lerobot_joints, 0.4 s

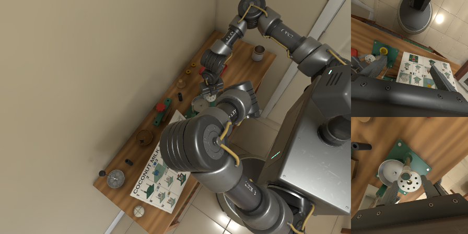R joints 99 24 -115 109 -68 1 35, 482 -180 993, 0 0 -100, -66 -75 0, 56. L joints 139 2 -107 128 -47 30 -134, 325 26 1206, 0 0 -100, -10 100 0, 110. Torso joints 838. Base. Camera 256 344 1993, 30 -30 -91, -86 -50 -11
{"right_j1.pos": 99.2, "right_j2.pos": 24.1, "right_j3.pos": -114.9, "right_j4.pos": 109.3, "right_j5.pos": -67.5, "right_j6.pos": 1.3, "right_j7.pos": 35.2, "right_grip.pos": 51, "left_j1.pos": 139.3, "left_j2.pos": 2.5, "left_j3.pos": -106.9, "left_j4.pos": 128.5, "left_j5.pos": -46.8, "left_j6.pos": 29.7, "left_j7.pos": -134.1, "left_grip.pos": 100, "t1.pos": 838.0, "forward.pos": 0.0, "left.pos": 0.0, "turn_left.pos": 0.0}

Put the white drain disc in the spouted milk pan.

{"right_j1.pos": 94.0, "right_j2.pos": 16.5, "right_j3.pos": -116.2, "right_j4.pos": 95.1, "right_j5.pos": -64.7, "right_j6.pos": 1.6, "right_j7.pos": 24.8, "right_grip.pos": 48, "left_j1.pos": 139.3, "left_j2.pos": 2.4, "left_j3.pos": -106.8, "left_j4.pos": 128.5, "left_j5.pos": -46.8, "left_j6.pos": 29.7, "left_j7.pos": -133.9, "left_grip.pos": 100, "t1.pos": 838.2, "forward.pos": 0.0, "left.pos": 0.0, "turn_left.pos": 0.0}
